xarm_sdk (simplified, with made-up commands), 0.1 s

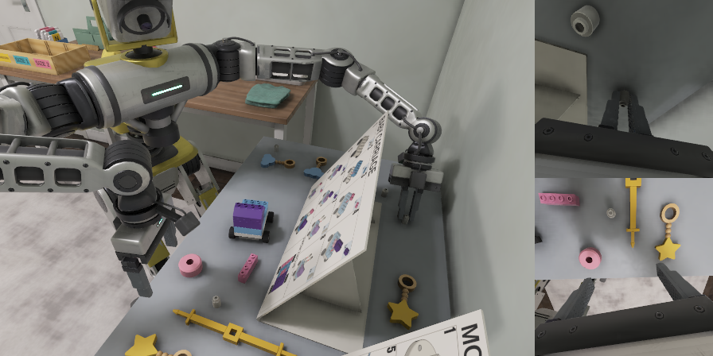R 358 -210 112, 0 0 -100, 57 -82 0, 98. L 591 321 21, 21 -40 -89, 88 47 0, 14. Base. Camera 744 -332 574, -55 57 -61, 72 70 0
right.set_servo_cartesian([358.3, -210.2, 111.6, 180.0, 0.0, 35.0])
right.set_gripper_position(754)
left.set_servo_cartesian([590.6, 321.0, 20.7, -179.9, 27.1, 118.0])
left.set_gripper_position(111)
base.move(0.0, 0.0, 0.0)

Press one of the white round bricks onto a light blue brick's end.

right.set_servo_cartesian([358.0, -190.6, 113.6, 184.1, 0.2, 35.0])
right.set_gripper_position(445)
left.set_servo_cartesian([574.9, 325.2, 41.7, -178.3, 26.9, 120.3])
left.set_gripper_position(0)
base.move(-0.2, 0.0, 0.0)
